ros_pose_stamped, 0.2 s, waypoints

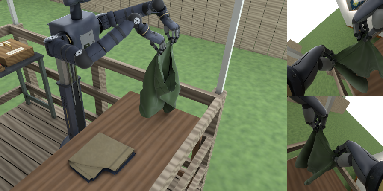R 623 -17 574, 3 15 -99, 89 45 9, 0, tips 17 50 120, 23 59 126, 4 54 124, -13 52 122, -28 53 109. L 631 125 575, 11 -12 -99, -97 22 -14, 0, tips 15 -56 118, 22 -61 127, 2 -58 126, -13 -51 121, -28 -53 110. Base. Camera 1188 -1193 1224, -39 71 -59, 87 49 2
right_pose: {position: {x: 0.6227, y: -0.0173, z: 0.5738}, orientation: {x: -0.519, y: -0.851, z: -0.071, w: 0.024}}
right_gripper: {position: 0.0000}
right_thumb: {thumb_x: 0.0175, thumb_y: 0.0503, thumb_z: 0.1199}
right_index: {index_x: 0.0227, index_y: 0.0592, index_z: 0.1259}
right_middle: {middle_x: 0.0037, middle_y: 0.0542, middle_z: 0.1237}
right_ring: {ring_x: -0.0129, ring_y: 0.0518, ring_z: 0.1215}
right_little: {little_x: -0.0280, little_y: 0.0535, little_z: 0.1094}
left_pose: {position: {x: 0.6305, y: 0.1248, z: 0.5751}, orientation: {x: -0.619, y: 0.781, z: -0.084, w: 0.006}}
left_gripper: {position: 0.0000}
left_thumb: {thumb_x: 0.0151, thumb_y: -0.0564, thumb_z: 0.1179}
left_index: {index_x: 0.0218, index_y: -0.0610, index_z: 0.1267}
left_middle: {middle_x: 0.0024, middle_y: -0.0583, middle_z: 0.1261}
left_ring: {ring_x: -0.0126, ring_y: -0.0507, ring_z: 0.1215}
left_little: {little_x: -0.0278, little_y: -0.0534, little_z: 0.1096}
base: {forward: 0.0000, left: 0.0000, turn_left: 0.000}

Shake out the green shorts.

right_pose: {position: {x: 0.6212, y: -0.0164, z: 0.5747}, orientation: {x: -0.519, y: -0.852, z: -0.072, w: 0.024}}
right_thumb: {thumb_x: 0.0210, thumb_y: 0.0786, thumb_z: 0.1010}
right_index: {index_x: 0.0191, index_y: 0.0338, index_z: 0.1143}
right_middle: {middle_x: 0.0046, middle_y: 0.0454, middle_z: 0.1191}
right_ring: {ring_x: -0.0128, ring_y: 0.0520, ring_z: 0.1212}
left_pose: {position: {x: 0.6287, y: 0.1274, z: 0.5767}, orientation: {x: -0.617, y: 0.783, z: -0.087, w: 0.008}}
left_thumb: {thumb_x: 0.0205, thumb_y: -0.0793, thumb_z: 0.1021}
left_index: {index_x: 0.0197, index_y: -0.0331, index_z: 0.1137}
left_middle: {middle_x: 0.0046, middle_y: -0.0444, middle_z: 0.1191}
left_ring: {ring_x: -0.0127, ring_y: -0.0516, ring_z: 0.1215}
left_little: {little_x: -0.0278, little_y: -0.0543, little_z: 0.1096}
base: {forward: -0.0003, left: 0.0000, turn_left: 0.001}
